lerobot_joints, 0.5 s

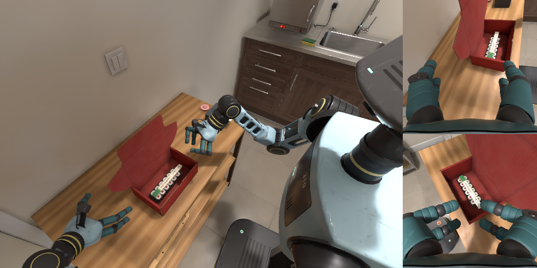R joints 14 15 -14 127 42 -93 73, 468 -74 192, 42 55 -72, 80 -60 0, 30, tips 19 -23 109, 19 23 109, -19 23 109, -19 -23 109. L joints 38 28 -2 75 77 -94 15, 585 241 199, 26 -76 -60, -97 -20 -16, 112, tips 19 66 131, 19 -66 131, -19 -66 131, -19 66 131. Torso joints 721. Base. Camera 244 307 789, 28 -60 -75, -90 -44 2
{"right_j1.pos": 14.0, "right_j2.pos": 15.5, "right_j3.pos": -14.3, "right_j4.pos": 127.0, "right_j5.pos": 41.8, "right_j6.pos": -92.6, "right_j7.pos": 73.2, "right_grip.pos": 27, "right_thumb_x.pos": 18.5, "right_thumb_y.pos": -23.1, "right_thumb_z.pos": 108.9, "right_index_x.pos": 18.6, "right_index_y.pos": 22.8, "right_index_z.pos": 109.4, "right_middle_x.pos": -18.6, "right_middle_y.pos": 23.2, "right_middle_z.pos": 109.0, "right_ring_x.pos": -18.6, "right_ring_y.pos": -23.3, "right_ring_z.pos": 109.1, "left_j1.pos": 37.6, "left_j2.pos": 28.4, "left_j3.pos": -2.1, "left_j4.pos": 75.4, "left_j5.pos": 76.9, "left_j6.pos": -94.2, "left_j7.pos": 15.0, "left_grip.pos": 100, "left_thumb_x.pos": 18.6, "left_thumb_y.pos": 66.0, "left_thumb_z.pos": 131.1, "left_index_x.pos": 18.6, "left_index_y.pos": -66.1, "left_index_z.pos": 131.1, "left_middle_x.pos": -18.6, "left_middle_y.pos": -66.1, "left_middle_z.pos": 131.0, "left_ring_x.pos": -18.6, "left_ring_y.pos": 66.0, "left_ring_z.pos": 131.1, "t1.pos": 720.6, "forward.pos": 0.0, "left.pos": 0.0, "turn_left.pos": 0.0}

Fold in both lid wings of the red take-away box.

{"right_j1.pos": 13.6, "right_j2.pos": 15.7, "right_j3.pos": -13.8, "right_j4.pos": 127.5, "right_j5.pos": 42.1, "right_j6.pos": -92.7, "right_j7.pos": 73.1, "right_grip.pos": 27, "right_thumb_x.pos": 18.5, "right_thumb_y.pos": -22.9, "right_thumb_z.pos": 108.7, "right_index_x.pos": 18.6, "right_index_y.pos": 22.9, "right_index_z.pos": 109.3, "right_middle_x.pos": -18.6, "right_middle_y.pos": 23.3, "right_middle_z.pos": 109.0, "right_ring_x.pos": -18.6, "right_ring_y.pos": -23.4, "right_ring_z.pos": 109.0, "left_j1.pos": 37.2, "left_j2.pos": 28.4, "left_j3.pos": -2.1, "left_j4.pos": 76.5, "left_j5.pos": 76.9, "left_j6.pos": -94.1, "left_j7.pos": 15.6, "left_grip.pos": 100, "left_thumb_x.pos": 18.6, "left_thumb_y.pos": 66.1, "left_thumb_z.pos": 131.0, "left_index_x.pos": 18.6, "left_index_y.pos": -66.2, "left_index_z.pos": 131.0, "left_middle_x.pos": -18.6, "left_middle_y.pos": -66.2, "left_middle_z.pos": 131.0, "left_ring_x.pos": -18.6, "left_ring_y.pos": 66.2, "left_ring_z.pos": 131.0, "t1.pos": 720.6, "forward.pos": 13.3, "left.pos": 58.6, "turn_left.pos": -7.9}
